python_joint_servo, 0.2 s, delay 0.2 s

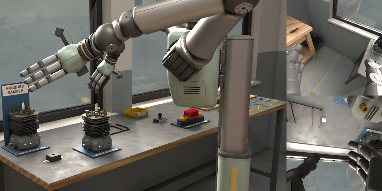R joints 131 64 -127 124 -72 -13 73, 538 -369 281, 44 -12 -89, 29 96 1, 59, tips 0 -39 145, 23 38 147, 0 38 147, -23 38 147. L joints 42 138 -42 141 -12 -1 -146, 470 421 469, 86 -7 -50, -8 -100 0, 126, tips 0 76 145, 23 -74 147, 0 -74 147, -23 -74 147. Torso joints 768. Base. Camera -1 1462 661, 16 -96 -22, -99 -17 1
right.servo_j([2.287, 1.124, -2.225, 2.172, -1.261, -0.220, 1.269])
right.gripper.move(0.059)
right.move_thumb(0.000, -0.039, 0.145)
right.move_index(0.023, 0.038, 0.147)
right.move_middle(0.000, 0.038, 0.147)
right.move_ring(-0.023, 0.038, 0.147)
left.servo_j([0.733, 2.417, -0.737, 2.466, -0.213, -0.009, -2.550])
left.gripper.move(0.126)
left.move_thumb(0.000, 0.076, 0.145)
left.move_index(0.023, -0.074, 0.147)
left.move_middle(0.000, -0.074, 0.147)
left.move_ring(-0.023, -0.074, 0.147)
torso.move(0.768)
base.move(0.000, 0.000, 0.000)

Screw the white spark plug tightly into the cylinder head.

right.servo_j([2.297, 1.205, -2.226, 2.105, -1.298, -0.218, 1.209])
right.gripper.move(0.078)
right.move_thumb(0.000, -0.049, 0.145)
right.move_index(0.023, 0.048, 0.147)
right.move_middle(0.000, 0.048, 0.147)
right.move_ring(-0.023, 0.048, 0.147)
left.servo_j([0.733, 2.418, -0.735, 2.468, -0.214, -0.010, -2.548])
